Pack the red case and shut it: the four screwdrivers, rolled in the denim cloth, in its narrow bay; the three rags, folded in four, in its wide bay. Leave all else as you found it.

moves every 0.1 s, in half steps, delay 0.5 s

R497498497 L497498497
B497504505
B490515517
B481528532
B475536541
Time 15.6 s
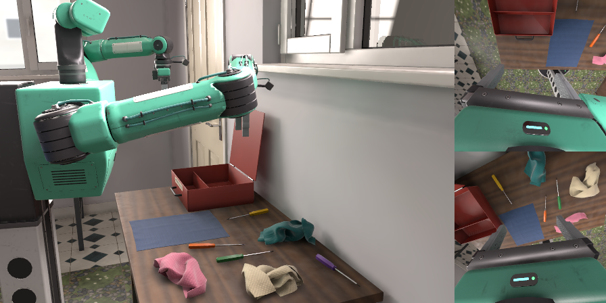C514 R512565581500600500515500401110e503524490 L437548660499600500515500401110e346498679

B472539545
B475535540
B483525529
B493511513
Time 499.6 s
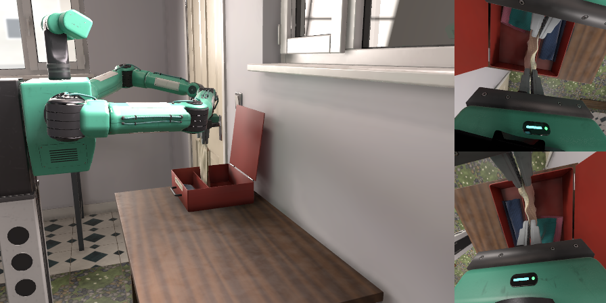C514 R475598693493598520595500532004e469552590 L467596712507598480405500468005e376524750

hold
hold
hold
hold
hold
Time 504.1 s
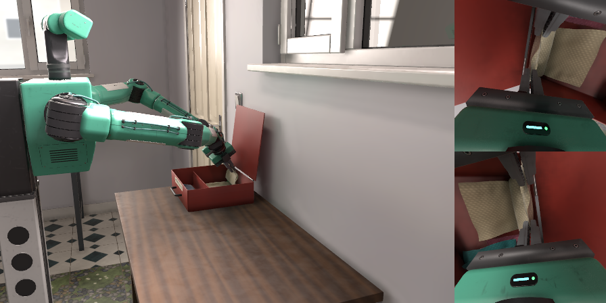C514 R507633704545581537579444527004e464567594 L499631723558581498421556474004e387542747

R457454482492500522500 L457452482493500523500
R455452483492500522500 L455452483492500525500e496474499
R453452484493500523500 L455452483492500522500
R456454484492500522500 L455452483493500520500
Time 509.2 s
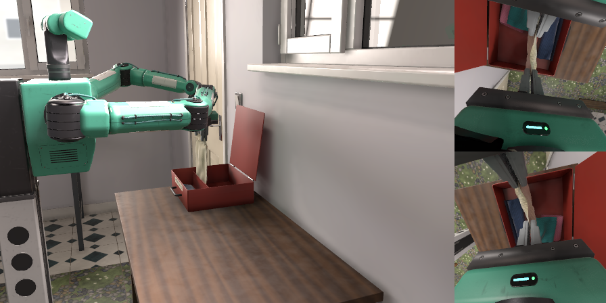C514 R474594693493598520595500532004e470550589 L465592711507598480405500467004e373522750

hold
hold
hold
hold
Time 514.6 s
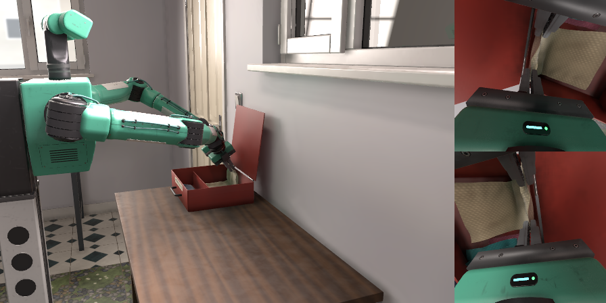C514 R506632703543582537580446527004e465566593 L498630723557582497421554473004e387540747

R469516487492500525500 L465520486492500525500e511508493
R466518487491500526500 L462522486491502526500e515510492
R468520489492500525500 L463524485492502525500
R471524488492500522500 L468526486493500523500
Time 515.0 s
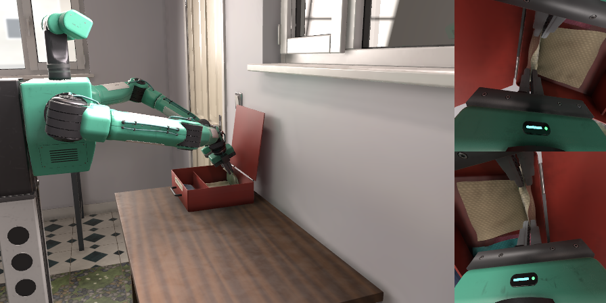C514 R504636703535587534585455528004e463568595 L495634722548587495415545471004e389541746

R473524488492500522500 L472524487492500522500
R478522489493500520500 L475526489493500520500
R482518490494500516500 L478524492494500516500
R481518492497500513500 L481520492496500515500
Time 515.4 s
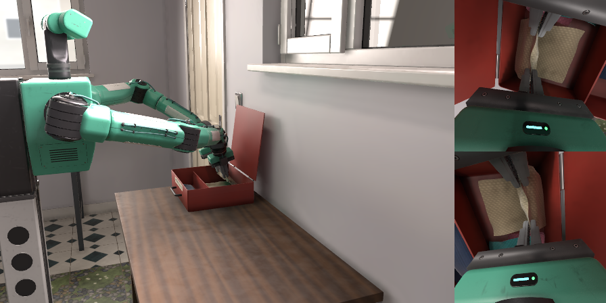C514 R497641700517595528592474531004e461570597 L488640719531594488408526469004e391542745

R484514491497500510500 L485516493497500513500
R491506492498500506500 L492508494
R495500496
hold
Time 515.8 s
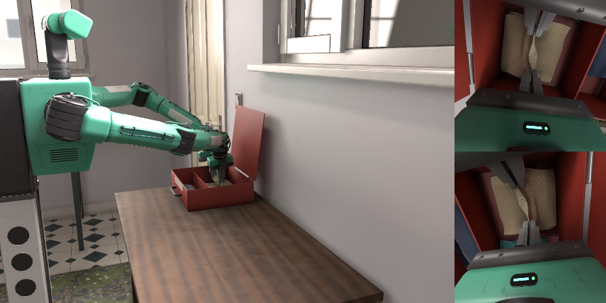C514 R492646699502597522594491532004e456574601 L482646717515597483406509468004e393546744

hold
hold
hold
R497496495 L498498499
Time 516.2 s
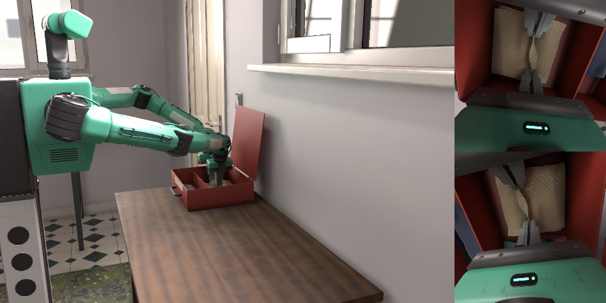C514 R490650698495598520595498532004e453575604 L480649716508598481405502468004e395549743

L500498500
R497496495
hold
hold
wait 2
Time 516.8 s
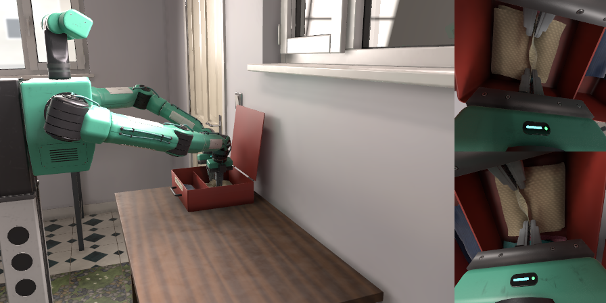C514 R490650698495598520595498532004e453575604 L480649716509598481405502468004e395549743

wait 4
R495490493499500504500 L495492496499500504500
R492486494499500507500 L493486496498500506500
R492486494498500506500 L493484496498500506500
R490486494498500506521 L490488497498500506521
R485488493 L487490494e504494498
R485490490500500500540 L484490491502500501540
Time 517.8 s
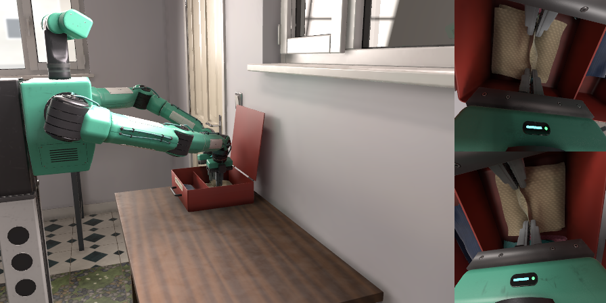C514 R490649698495598520595498532004e453575604 L480649716509598481405502468004e395549743

R482490487500500500525 L482490490
R479490490500498500517 L481490492500500500516
R481488492e509494492 L482488493
R484480491500500500500 L485480496
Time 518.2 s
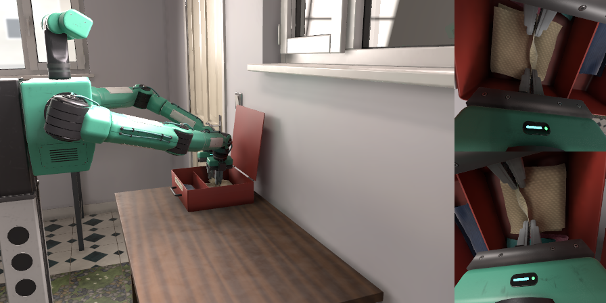C514 R489647698490598519595503532009e453574605 L479647716504598479405497468010e395549743

R495462490501500498500 L494464498501500498500
R502448488503500497500 L500448497501500496500
R507438485 L504436498501500496500e492470504
R510434485501500496500 L504432501
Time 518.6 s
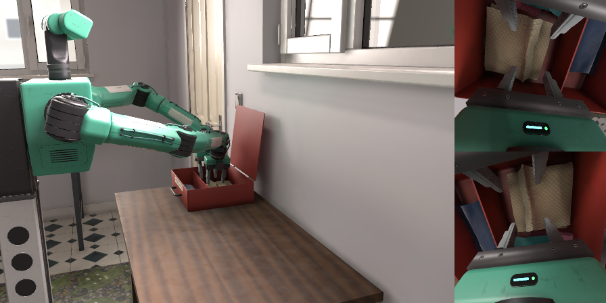C514 R485646696490598519595503532062e457575600 L475645715504598479405497468062e393546744

R511438481 L506436502501500498500
R512446476 L504446501
R515452470e518474479 L504452501
R514458468 L504458501
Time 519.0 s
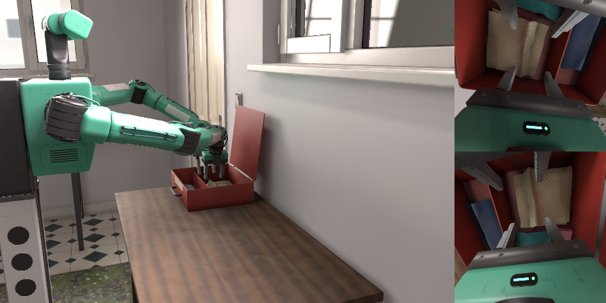C514 R484638695492598519595502532062e462572595 L474638714505598480405498468062e389542746

R508476478 L503476500
R502492491
L498498499
hold
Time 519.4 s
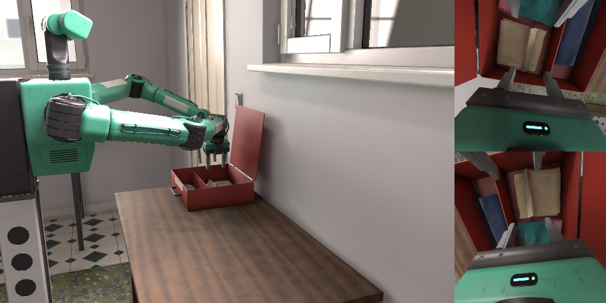C514 R487625691494598520595500532062e467566590 L475625715507598480405500468062e387536747

hold
hold
L498496496
L498496496
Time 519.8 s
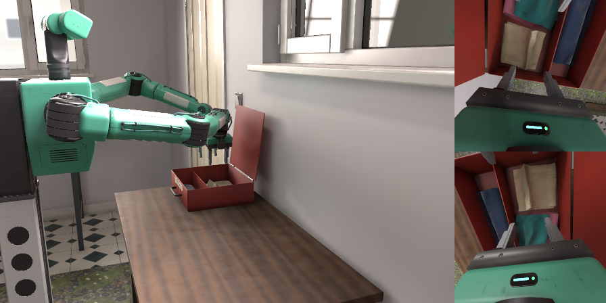C514 R489620687494598520595500532062e470563586 L476620716507598480405500468062e386534747

hold
hold
hold
hold
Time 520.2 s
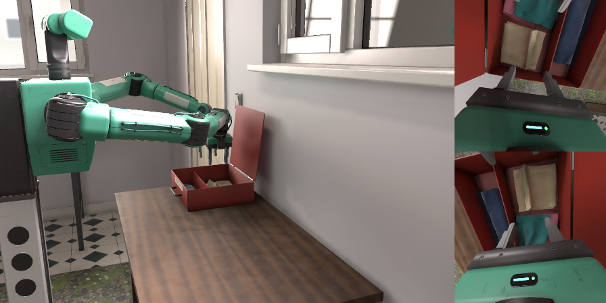C514 R489620687494598520595500532062e470563586 L476620716507598480405500468062e386534747

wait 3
R504490477509504502497 L500498494502492501500
R509484458517508504495 L501498493502482504500
R513480448521510502500 L502496491500478506500e516492490
R511478449521508502497 L502498491500476506503
R513476451522508505500 L501498493502476504500
R514478452525510505497 L500498494502476504500
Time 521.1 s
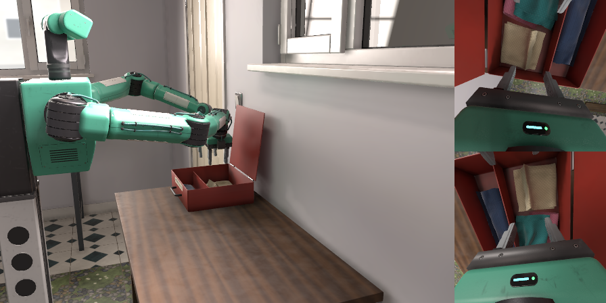C514 R489620687494598520595500532062e470563586 L476620716507598480405500468062e386534747

R514476452525510505500e509520418 L501498493500474506500
R514476452525510505497e505516420 L502500488502472507500
R517472455526512504500 L503500487503472505500
R519474456526512504497 L502500488503470505500
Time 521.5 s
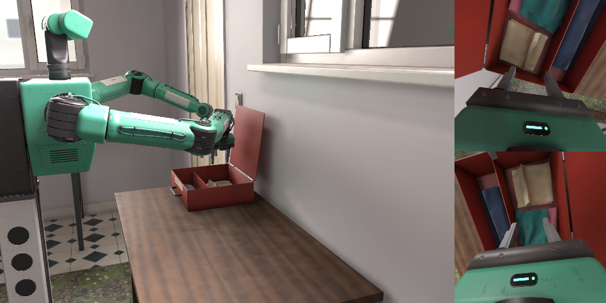C514 R492616678493594534597497526054e476567568 L477620714506598482412497453063e388532746

R519472456527510505500 L503502490503466505500
R522470456527510505497 L505506488503464505500
R525470455527512505500 L504508485503464505500e519512490
R525470458527512505497 L503510487503464505503e518518491
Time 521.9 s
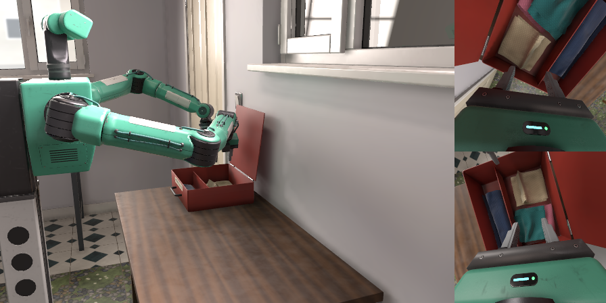C514 R496611667493585552598497518048e479571548 L477620713505599484423494436065e390530745

R525470464527512505500 L503512487502464504500e520510488
R527468468527510505497 L503512487502464504500
R526468475527510505500 L502512488503464505500
R527470481526512504500 L502514491503464505500
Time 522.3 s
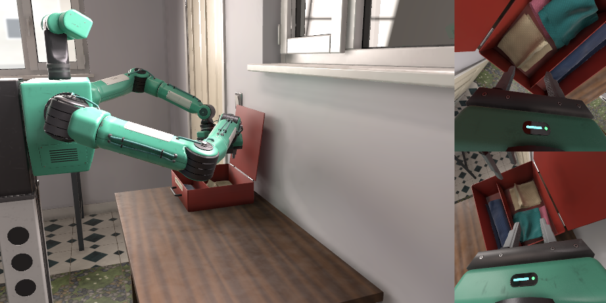C514 R501605658496573568600498508042e477576532 L478621711505599488443493418065e393529743

R529470485526512504500 L502516491502468504500
R532470490526510504496 L501518493503470503500
R534472494523510504500 L500518494503472503500
R534472494523510504500e492518504 L500518494503474503500
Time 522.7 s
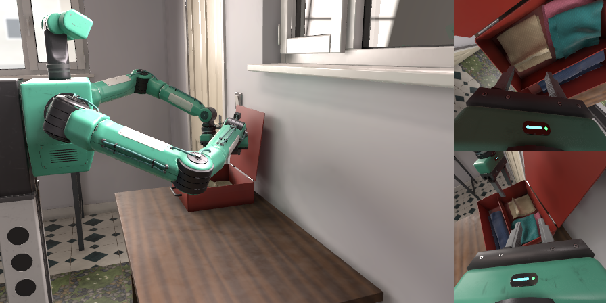C514 R507599650500557582600501499036e473581519 L479624709504600491468493406068e396531741

R535472496523510504500 L501520496503474503500
R539472497523510504497 L501520496503474503503e514528493
R537474500521510502500 L501520496504476501500
R538476501520510501500 L500522497503476500500
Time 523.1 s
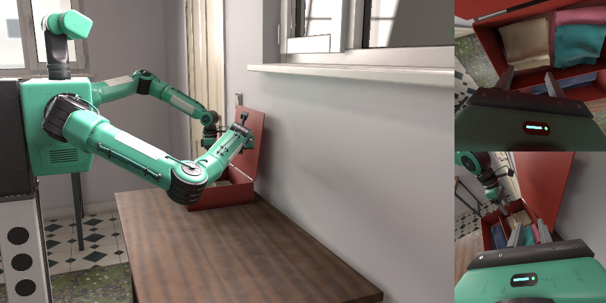C514 R514592646506540592599505491032e470587514 L480628707502600495493495400068e400531738

R536474501519508503500 L498520496502478501500
R533478502517508504500 L497518497503480503500
R520486501 L498510499502488501500
R504494501504502498500
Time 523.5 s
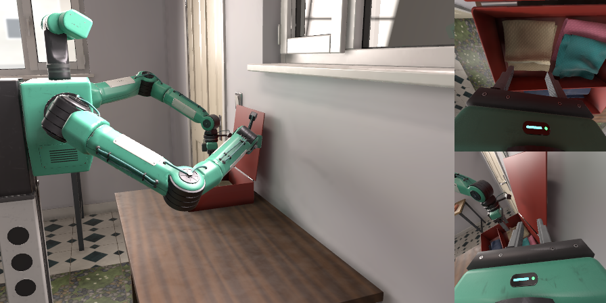C514 R522586646512524596598510485029e468591515 L481633706501600497514497401071e402534737

R498496499501500498500
hold
L498498499
hold
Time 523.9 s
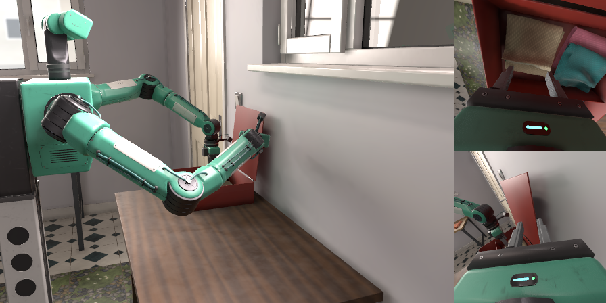C514 R531582646518510598597515480029e466596520 L481638705500600500531500405071e405537735

hold
R496498502 L497498500
R495498503
L499498502
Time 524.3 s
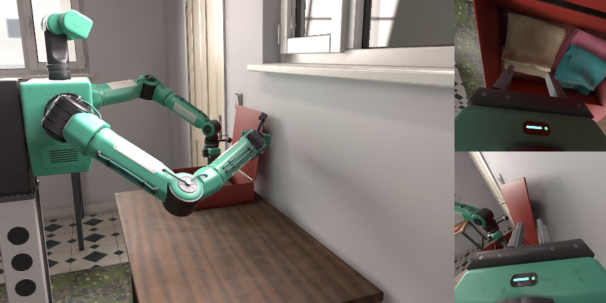C514 R532581646519509598597515480029e466597521 L481638705500600500532500405071e405537735

hold
R498498499
hold
L496508499
L496526499
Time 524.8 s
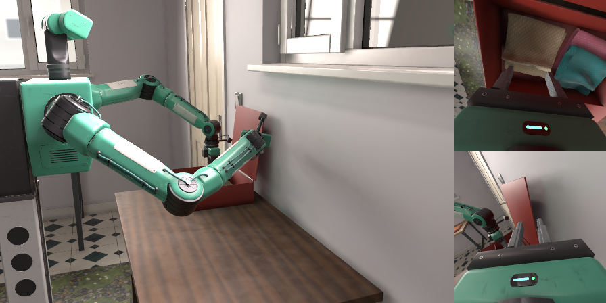C514 R532581647519509598597515480029e466597521 L481638706500600500532500405071e405537735

Re499502504 L497536500e505538497
L497536500e503542500
L499528502
L503518503
L506514502
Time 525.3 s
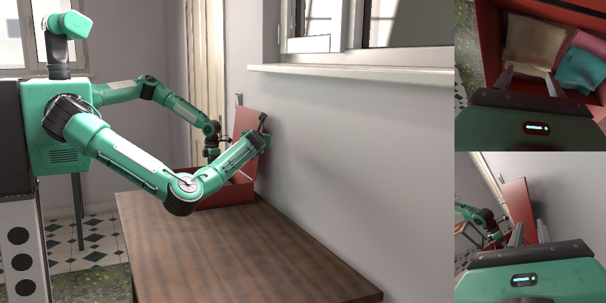C514 R532581647519509598597515480029e466597521 L481639706500600500532500405071e405538735

L504510501
L501510498501500498497
L498510499501500498509
L494508498
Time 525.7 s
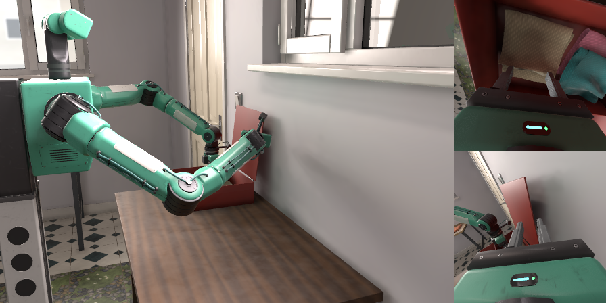C514 R532581647519509598597515480029e466597521 L481647706500600499532500405071e405544735

L488506495
L487504494
L488502495
L491504498
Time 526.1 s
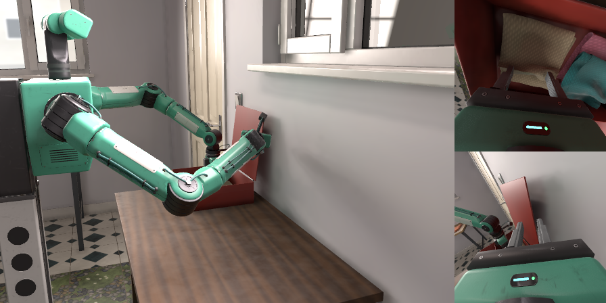C514 R532581647519509598597515480029e466597521 L482650706500600500532500405068e406547734

L493504499
L496504499
hold
hold
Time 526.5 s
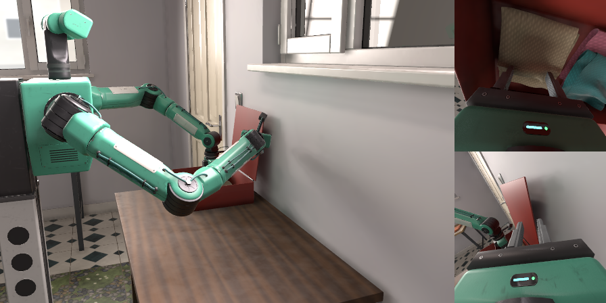C514 R532581647519509598597515480029e466597521 L481652706500600500532500405070e406547735

hold
hold
L491498498
L487498497
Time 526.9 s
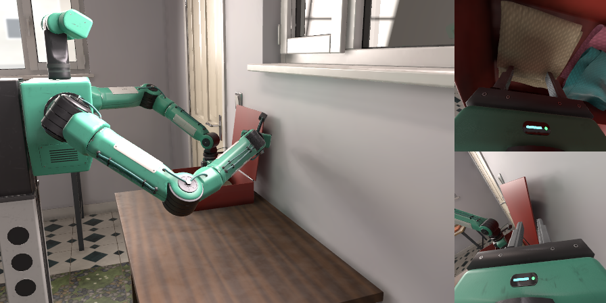C514 R532581647519509598597515480029e466597521 L480653706500600500532500405070e405548735

L490496497
L494494498500500500496
L497488497
L501480496500500500490
L503474497500500500490
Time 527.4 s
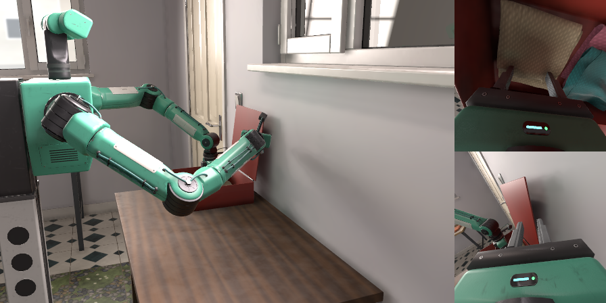C514 R532581647519509598597515480029e466597521 L479653705500600500532500405070e405548735

L503474497500500500490
L505474497500500500474
Re502502507 L507476498e509488492
L504484498
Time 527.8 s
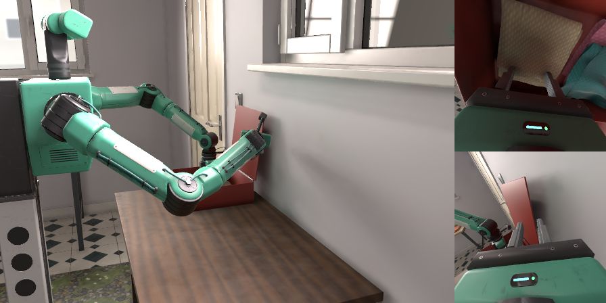C514 R532581647519509598597515480029e466597521 L478652705500600500532500405066e404547736

hold
hold
hold
L499510504
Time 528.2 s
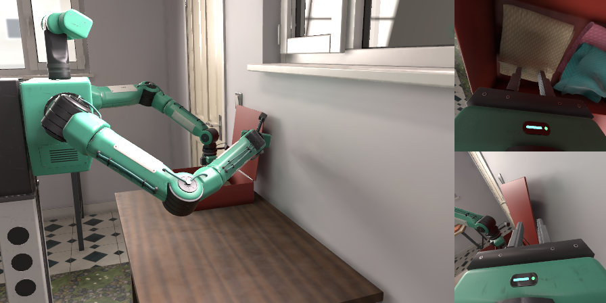C514 R532581647519509598597515480029e466597521 L479647705500600500532500405030e404545736

L499522507500500500503
L499524504
L499520502
L499514502
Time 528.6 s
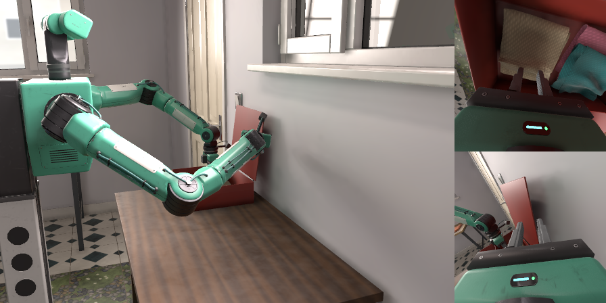C514 R532581647519509598597515480029e466597521 L480645704500600500532500405030e405543736

L497512500
L497512497500500500497
L494508498500500500509
L496502499
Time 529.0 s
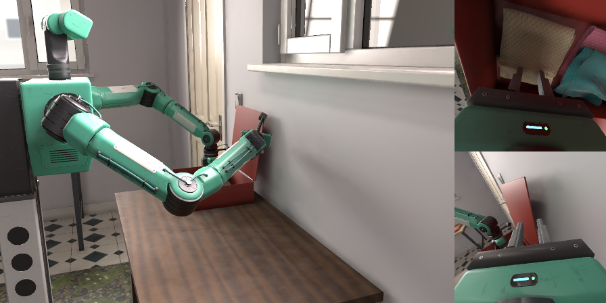C514 R532581647519509598597515480029e466597521 L480650706500600500532500405033e405546735

L496498499
L497486497
L498474499500500500504
L498458499e497478503
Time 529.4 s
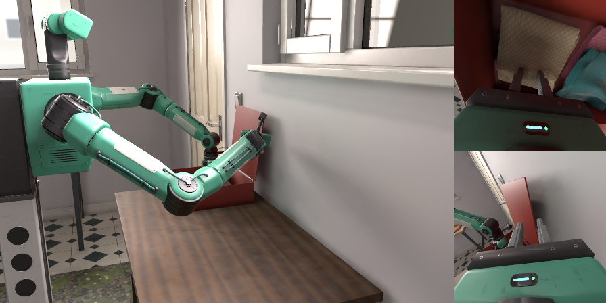C514 R532581647519509598597515480029e466597521 L480653706500600500532500405030e406548735

L496446499e493470505
L494432498e493462505
L494422498500500500505
L494412498
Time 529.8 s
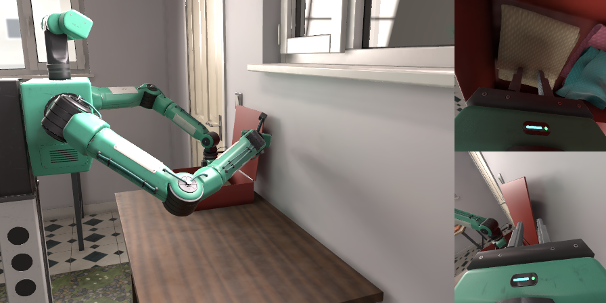C514 R532581647519509598597515480029e466597521 L479651705500600500532500405036e405548735

L494420498
L497448497
hold
hold
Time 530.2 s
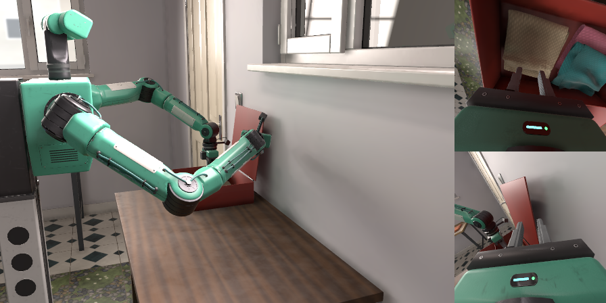C514 R532581647519509598597515480029e466597521 L479638705500600500532500405041e403540737

hold
R500494513501502498500 L474482491500500500497
R501490524 L447468482500500500493e471474515
R500488531500502497500 L436462480
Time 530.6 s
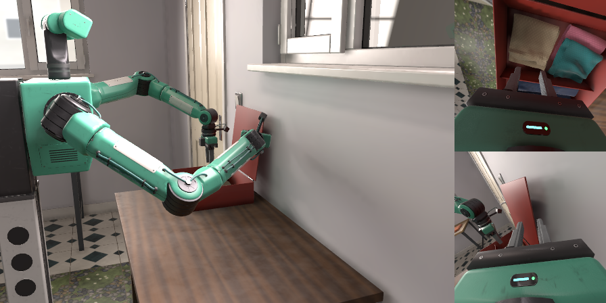C514 R532581647519509598597515480029e466597521 L478625705500600500532500405041e399533739

R502490528500504497500 L430464480500500500497
R505490528501504496500 L429470479
R504492527e509490526 L428478476e462484517
R503496524500502497500e509490526 L427488475e466486516
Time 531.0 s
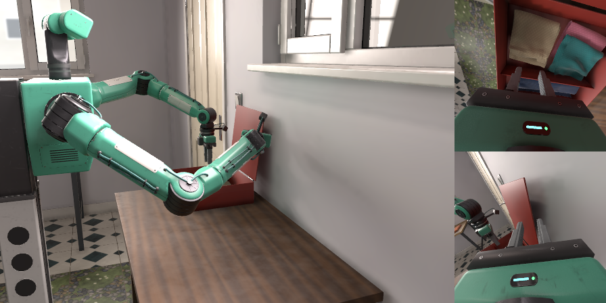C514 R532581649520508598597515479029e466597522 L475623704500600500532500405034e397532740

R503496521 L424494475502500501495
R502498520 L423498477
R503498518 L424500478499500502500
R503498518 L426500476e464500514
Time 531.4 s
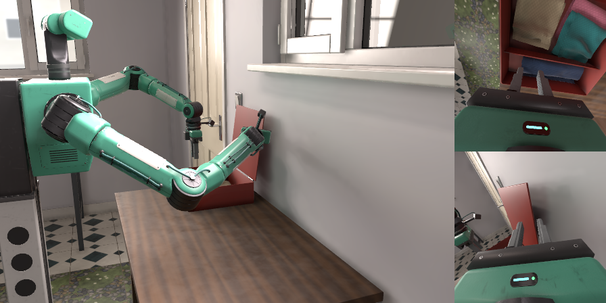C514 R533579656522507597597513478029e468596528 L459616699501600500532500405031e387526745

R501498517 L427500478500500500496e464508514
R501498511 L433498477e467516514
R499498510 L434498479e474512509
R502498507 L439498480
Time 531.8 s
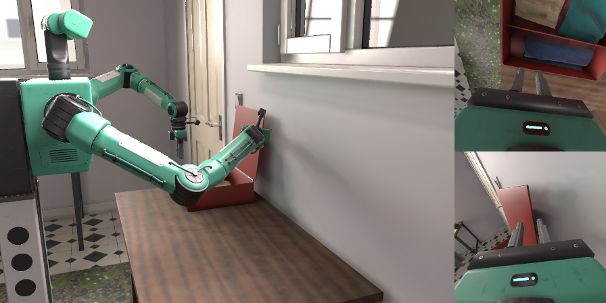C514 R534579661522507597597512477029e469594533 L443615694501600500532500405026e378524749

R502498504 L446500483
L468500489
R498498499
hold
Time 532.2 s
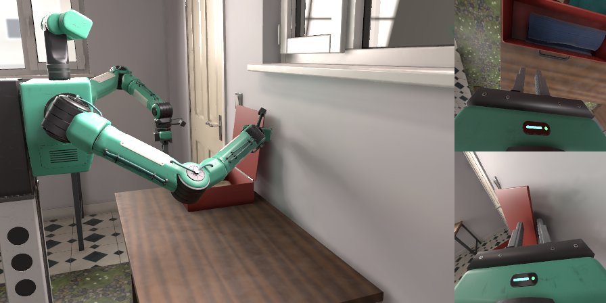C514 R535579665522507597597511477029e470594537 L427615689501600500532500405022e369526753

hold
hold
hold
hold
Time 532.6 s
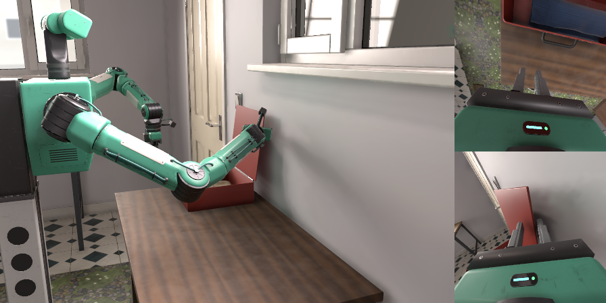C514 R536579666522507597597512477029e470593539 L418615686501600500532500405022e363528755

R498496496
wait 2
R497498497
hold
R493496496501498498500
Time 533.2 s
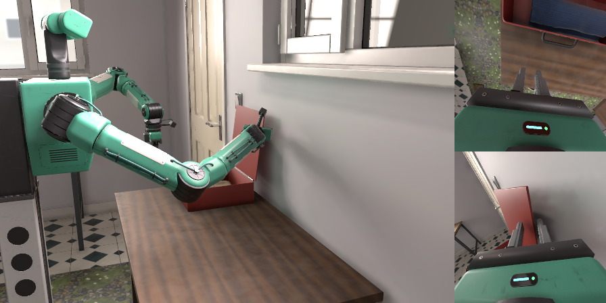C514 R536579666522507597597512477029e470593539 L418615686500600500532500405022e363528754

R487494494504494495500
R479492490505490491497
R473490488505488488500
R468488486506484484495
R463488485507482482500
R458492485508480481497
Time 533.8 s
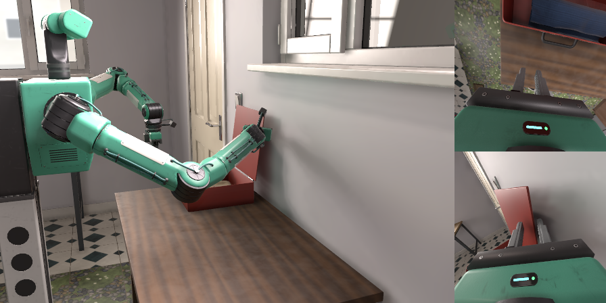C514 R535579666522507597597511477029e470594538 L419615686500600500532500405022e363528754

R456494484507478480500
R455494483505476478496e493512502
R453496481505476475500
R453500481504476474497
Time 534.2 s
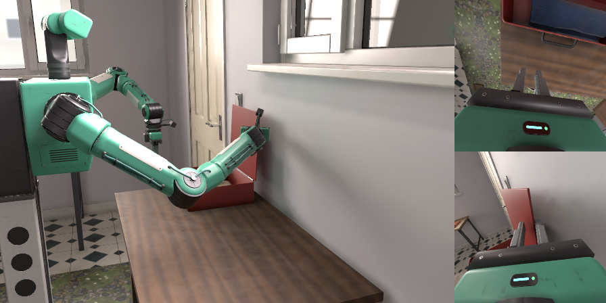C514 R530578664513502599599503487023e467599539 L419615686500600500532500405022e363528754

R450502481502476473500
R460502485501482480500
R481502492
hold
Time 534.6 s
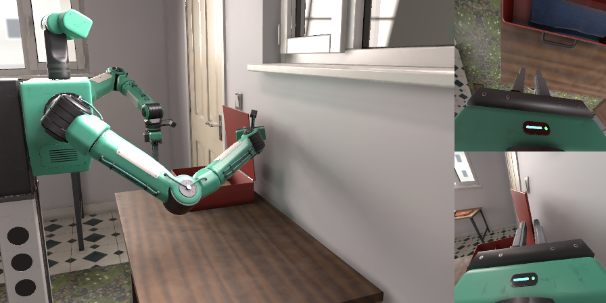C514 R521577660496496600599488504016e463604539 L419615686500600500532500405022e363528754

hold
hold
hold
R485500493502498491500
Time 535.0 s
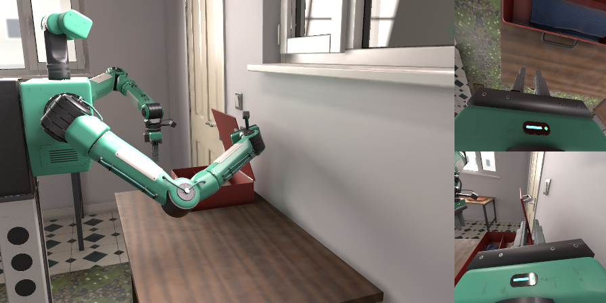C514 R511577657479497598593470519013e462606538 L419615686500600500532500405022e363528754

R469504487504496483500
R455510483505496478500
R446514478506494474500e479524475
R441520477507494470500e476524472
R438524477509494468500
R438530477507494467500
